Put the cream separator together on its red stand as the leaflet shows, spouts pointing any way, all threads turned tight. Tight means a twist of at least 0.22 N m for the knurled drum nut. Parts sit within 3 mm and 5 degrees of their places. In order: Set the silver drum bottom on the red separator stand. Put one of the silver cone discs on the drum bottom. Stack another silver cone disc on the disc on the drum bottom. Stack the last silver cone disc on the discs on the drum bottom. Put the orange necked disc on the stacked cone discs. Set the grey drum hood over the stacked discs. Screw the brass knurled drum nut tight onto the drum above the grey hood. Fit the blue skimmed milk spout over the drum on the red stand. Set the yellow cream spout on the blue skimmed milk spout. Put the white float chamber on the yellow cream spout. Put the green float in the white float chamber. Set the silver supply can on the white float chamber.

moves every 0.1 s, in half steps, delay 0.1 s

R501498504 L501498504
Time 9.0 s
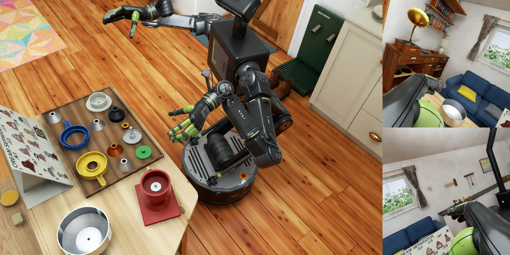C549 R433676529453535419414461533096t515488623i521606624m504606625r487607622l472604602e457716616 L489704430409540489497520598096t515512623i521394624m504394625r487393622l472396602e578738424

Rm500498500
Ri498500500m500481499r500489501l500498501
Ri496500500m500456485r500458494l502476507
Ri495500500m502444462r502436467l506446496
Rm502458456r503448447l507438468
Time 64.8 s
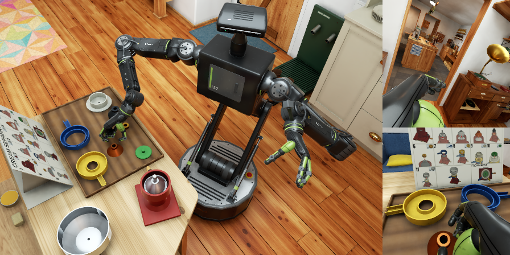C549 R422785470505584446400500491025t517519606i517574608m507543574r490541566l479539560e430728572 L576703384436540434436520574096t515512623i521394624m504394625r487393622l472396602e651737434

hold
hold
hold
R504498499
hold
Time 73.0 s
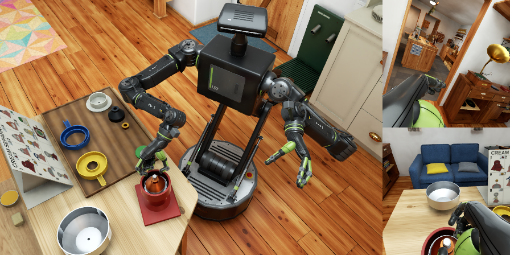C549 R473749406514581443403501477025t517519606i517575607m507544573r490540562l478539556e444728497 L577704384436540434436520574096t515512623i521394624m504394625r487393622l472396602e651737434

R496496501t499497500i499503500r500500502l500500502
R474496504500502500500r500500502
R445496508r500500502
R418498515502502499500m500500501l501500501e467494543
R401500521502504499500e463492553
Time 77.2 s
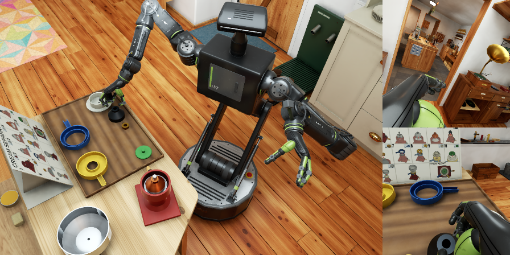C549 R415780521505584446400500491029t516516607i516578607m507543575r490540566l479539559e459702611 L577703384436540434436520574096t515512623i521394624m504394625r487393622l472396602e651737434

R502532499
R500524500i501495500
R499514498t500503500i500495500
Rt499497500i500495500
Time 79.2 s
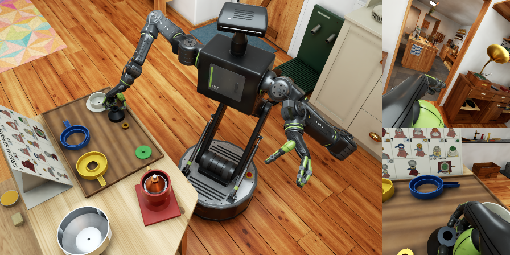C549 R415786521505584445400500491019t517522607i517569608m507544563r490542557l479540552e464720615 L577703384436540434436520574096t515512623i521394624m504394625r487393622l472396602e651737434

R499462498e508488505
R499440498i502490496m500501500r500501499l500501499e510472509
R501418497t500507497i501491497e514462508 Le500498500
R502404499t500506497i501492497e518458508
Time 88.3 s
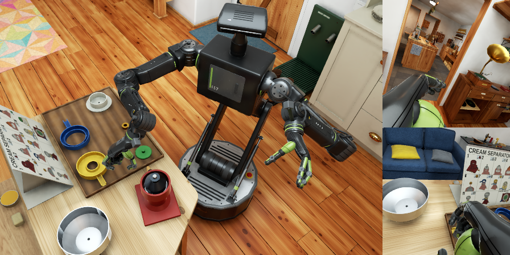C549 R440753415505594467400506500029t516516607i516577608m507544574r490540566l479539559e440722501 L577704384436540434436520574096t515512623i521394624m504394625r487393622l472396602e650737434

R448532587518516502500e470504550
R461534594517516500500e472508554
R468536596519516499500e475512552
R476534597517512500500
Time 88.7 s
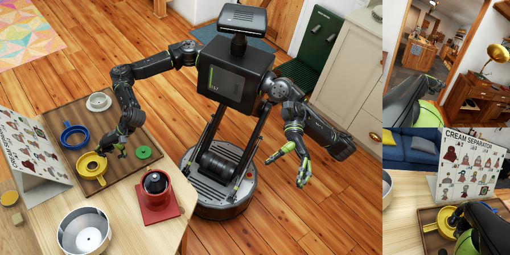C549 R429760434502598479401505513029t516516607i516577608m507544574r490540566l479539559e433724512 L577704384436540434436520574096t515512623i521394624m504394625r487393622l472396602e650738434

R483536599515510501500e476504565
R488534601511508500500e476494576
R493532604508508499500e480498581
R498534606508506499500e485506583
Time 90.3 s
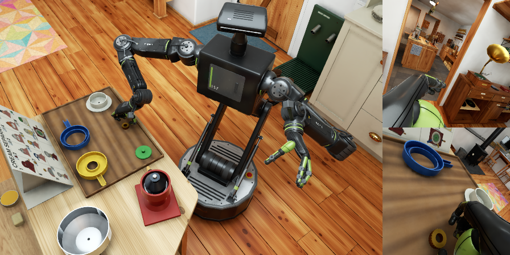C549 R429792507500600500404500529029t516516607i516577608m507544574r490540566l479539559e429726569 L576703384436540434436520574096t515512623i521394624m504394625r487393622l472396602e651737434

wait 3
R501500497
R500500496
hold
R500498500
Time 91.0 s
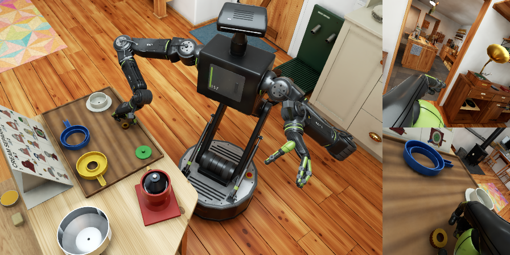C549 R429792506500600500404500529029t516516607i516577608m507544574r490540566l479539559e429726568 L576703384436540434436520574096t515512623i521394624m504394625r487393622l472396602e651737434

hold
R501500502
R500516500
R500532500t501505500i501495500
R500532500
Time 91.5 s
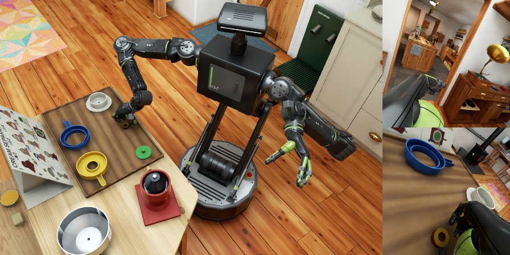C549 R429795506500600500404500529028t516517607i516576608m507544574r490540566l479539559e429727568 L577703384436540434436520574096t515512623i521394624m504394625r487393622l472396602e651737434

R500524500i501495500
R500512500t500503500i500495500
Ri500495500
R500498500500502500500i500495500
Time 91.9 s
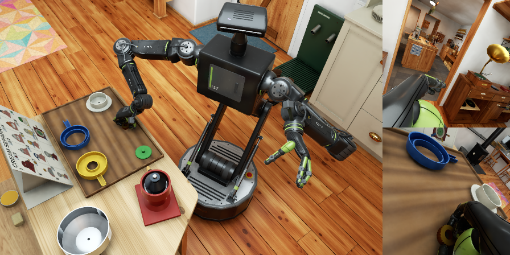C549 R429799506500600500404500529020t517522607i517570608m507544574r490540566l479539559e429729567 L576703384436540434436520574096t515512623i521394624m504394625r487393622l472396602e651737434

Rt501503500i500500499
R500498500t500502499i500498499
Rt500505498i501495498m500500498r500500498l500501498
Rt500506498i501491497m500500497r500500497l501500497
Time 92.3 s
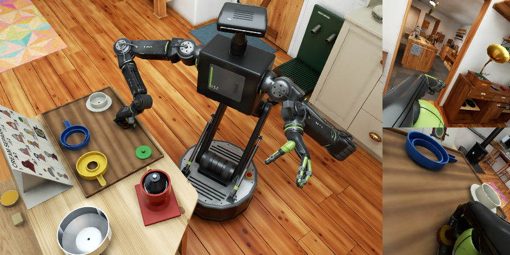C549 R429799506500600500405500530018t517523607i517569608m507544574r490540566l479539559e429729567 L576703384436540434436520574096t515512623i521394624m504394625r487393622l472396602e651737434

Rt500506498l501501497
Rt501508498i502491497m500500497r500500497l501501497
Rm500500497r500500497 Lt517491502i501493497m500497500
Rm500500497l500500498 Lt548461497i502480490m500484497r499493498l499498499
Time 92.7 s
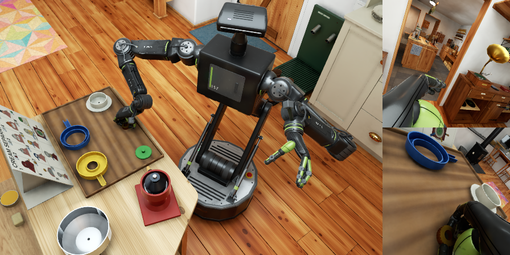C549 R429799506500600500405500530016t517524607i517567608m507544570r490541562l479540556e429729567 L576703384436540434436520574096t515512623i521394624m504394625r487393622l472396602e651737434

Rm500500497r500500497l500500498 Lt560431479i504471482m500471491r498479491l496494496
Lt538411459i505469476m500462482r496474486l492488490
Rm500500497r500501497l500501498 Lt499420455m500470481r496473481l491486487
Lt481450470r497483486l492487486
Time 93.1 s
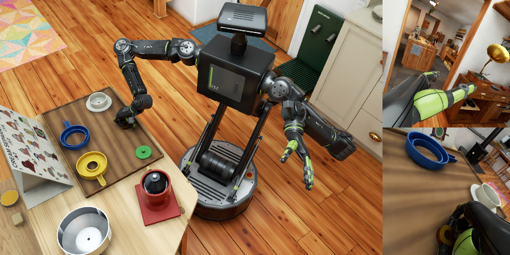C549 R429799506500600500405500530016t518524607i518567608m507544566r490540559l479540553e429729567 L576703384436540434436520574058t580434597i526364605m504358613r485370611l467389597e651737434

Rt500507497i501491496m500500497l500501498 Lt483478487i501497496r499494495l495493493
Rm500501498r499501499 Lt490493497i501499499m501507506r500502502
Lt493505508i502508508m501548523r501525516l500506505
Lt488513515i502517514m501597505r505578512l506544517
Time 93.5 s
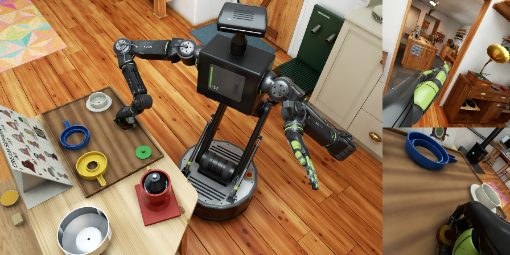C549 R429799506500600500405500530017t518524607i517568608m507544563r490542557l478541551e429729567 L576703384436540434436520574027t559399577i527361602m504353609r483361604l461380589e651737434

Rr500501499 Lt480520516i502521515m501600457r507599473l515577496
Lt480516512i501517511m501561439r506573441l515572462
Lt486509503i501511506l519536452
Lt494504501i500508503m500500485l507506470
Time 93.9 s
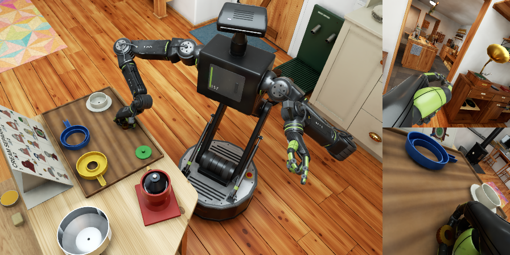C549 R429799506500600500405500530017t518524607i517568608m507545563r490543556l478541551e429729567 L576703384436540434436520574000t537418595i529383619m506460572r490464573l478462575e651737434

Lt498503499i500504502m500500495r500499494l499500488
L496498501t500502501i499503501l499499496
L477498507502500499500t500502500i500502500l500499497
L454498514506502498500r500500499
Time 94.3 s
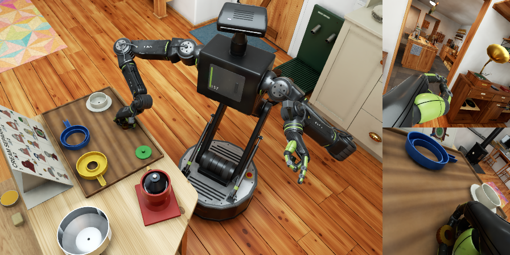C549 R429799506500600500405500530017t518524607i517568608m507545563r490543556l478541551e429729567 L576703384436540434436520574000t533421595i529389621m506460564r490462559l478463555e650737434

L429498521509502495500t499501500
L413500525509502495500
L414500527509504495500e409470443
L428502524509504495500e460428464
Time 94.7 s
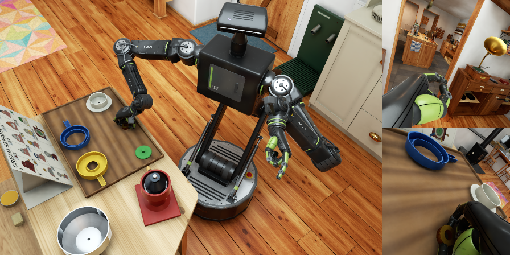C549 R429799506500600500405500530017t518524607i517567608m507545563r490543556l478541551e429729567 L559704389436546438438517577000t533422595i529390621m506460564r490463559l478462555e632737421

L438504524507502495500e482400477
L437510525509502496500e480390482
L429514527511504496500e461396487
L422518530510504494500e442408488
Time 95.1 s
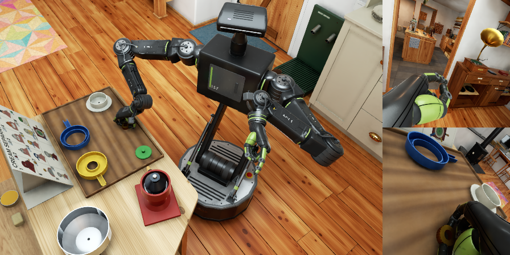C549 R429799506500600500405500530017t518524607i517568608m507545563r490543556l478541551e429729567 L544706394437552442440515579000t532422595i529390621m506460564r490463559l478462554e624717414

L415524535510504494500e424416493
L412528538510504494500e412434495
L413532540510504494500e405454498
L417538541510504494500e405470503
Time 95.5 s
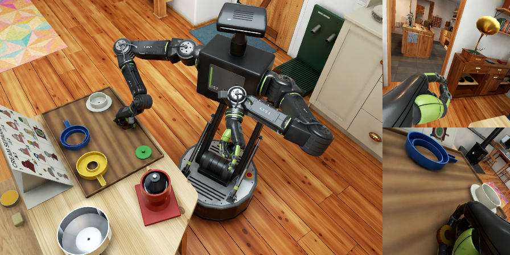C549 R429799506500600500405500530017t518524607i517568608m507545563r490543556l478541551e429729567 L525712402439559448443512581000t532422595i529390621m506460564r490463559l478462554e608700412

L420544542512504493500e406484506
L422548543512504493500e407500508
L425550544510504494500e410508511
L429552545510504494500e415518514
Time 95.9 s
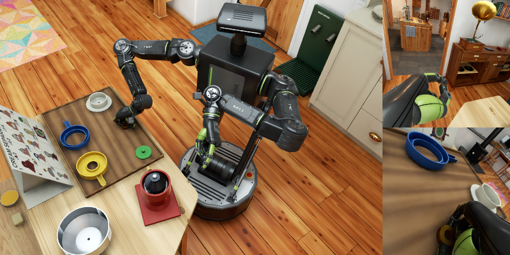C549 R428799506500600500405500530017t518524607i517568608m507545563r490543556l478541551e429729567 L507723411441567455445508583000t532422595i529390621m506460564r490463559l478462554e587696414

L433556548509504495500e415522520
L433558548507504497500e419528523
L433560548507504497500e422534526
L434562547507502497500e422536532
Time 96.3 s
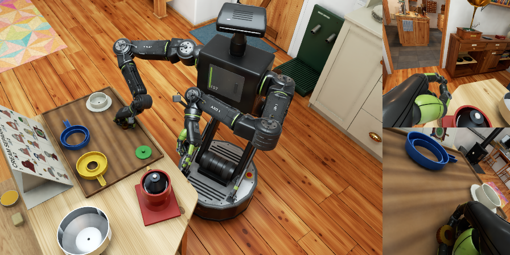C549 R428799506500600500405500530017t518524607i517568608m507545563r490543556l478541551e429729567 L491736422442572461447504585000t532422595i529390621m506460564r490463559l478462554e568700418

L439564547506502498500e429538534
L442562548506502498500e436538535
L445560547506502498500e437542542
L452554542506502498500e448554537
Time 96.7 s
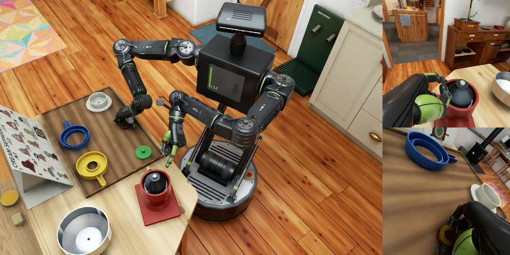C549 R428799506500600500405500530017t518524607i517568608m507545563r490543556l478541551e429729567 L477750432444575465448501586000t532422595i529390621m506460564r490463559l478462554e552708425

L464544533504502499500e461550532
Re499496498 L477528519502502499500
Rt499507497 L493510509
hold
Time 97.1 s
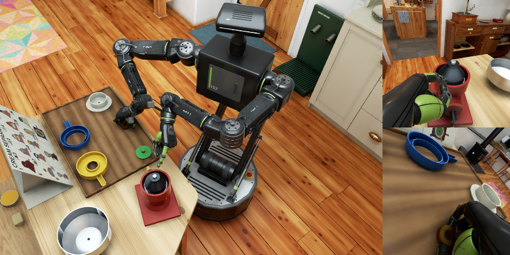C549 R428799506500600500405500530017t518524607i517568608m507545563r490543556l478541551e428729566 L470759438445577467449500586000t532422595i529390621m506460564r490463559l478462554e544718432

hold
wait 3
L504496499
hold
L504496500
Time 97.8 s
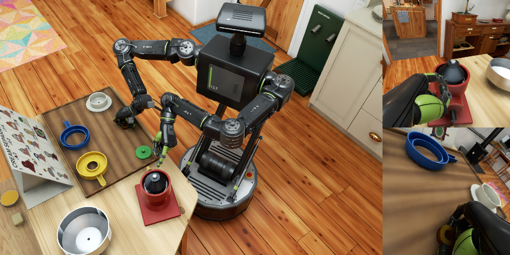C549 R429799506500600500405500530017t517524607i517568608m507545563r490543556l478541551e428728566 L470759438445577467449500586000t532422595i529390621m506460564r490463559l478462554e543717432

hold
hold
L502498499
L499498496
L497500493
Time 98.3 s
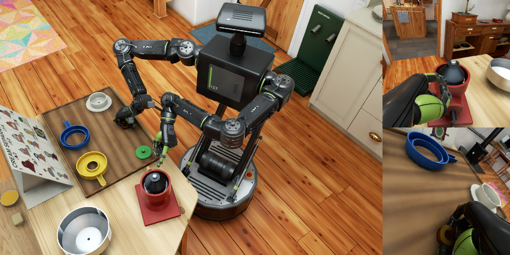C549 R429799506500600500405500530017t517524607i517568608m507545563r490543556l478541551e428728566 L470758438445577467449500586000t532422595i529390621m506460564r490463559l478462554e544717431

L497500493
L497500493
L499502492e502512499
L501504491e502518499
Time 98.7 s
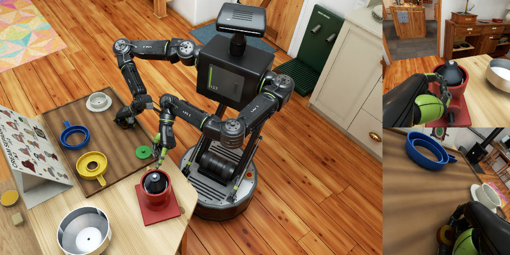C549 R429799506500600500405500530017t517524607i517568608m507545563r490543556l478541551e428728566 L469759436445577467449500586000t532422595i529390621m506460564r490463559l478462554e544718431

L501506491e502516499
L502504493e502516499
L502502495
L502500495
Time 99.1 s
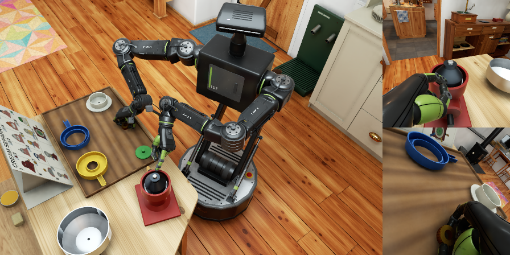C549 R428799506500600500405500530017t517524607i517568608m507545563r490543556l478541551e428728566 L468760434445577467449500586000t532422595i529390621m506460564r490463559l478462554e545721431

hold
L503498497
L503498497
L502498495
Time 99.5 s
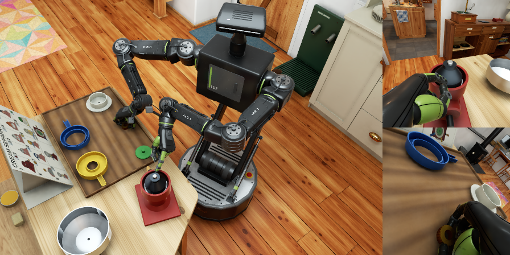C549 R428799506500600500405500530017t517524607i517568608m507545563r490543556l478541551e428728566 L468760433445577467449500586000t532422595i529390621m506460564r490463559l478462554e545722430

L502496495
L502496495
hold
L501498497
